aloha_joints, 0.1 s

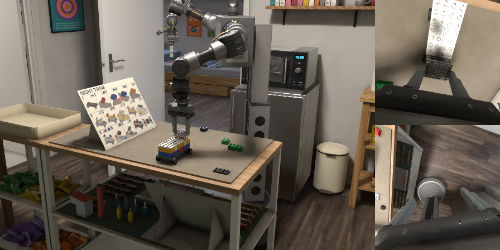R joints 118 35 -99 132 -80 22 -172, 404 -215 351, 0 0 -100, 0 -100 0, 110. L joints 83 84 -107 89 -66 0 -27, 356 641 113, 0 0 -100, 84 -54 1, 56. Torso joints 823. Base. Camera 377 2264 637, -3 -96 -29, -100 3 0
[1.455, 1.462, -1.861, 1.561, -1.160, -0.005, -0.467, 0.51, 2.061, 0.609, -1.727, 2.311, -1.391, 0.381, -3.006, 1.00, 0.823, 0.000, 0.000, 0.000]

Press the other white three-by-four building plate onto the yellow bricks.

[1.451, 1.463, -1.859, 1.534, -1.158, 0.005, -0.466, 0.42, 2.061, 0.610, -1.727, 2.311, -1.392, 0.381, -3.006, 1.00, 0.823, 0.000, 0.000, 0.000]
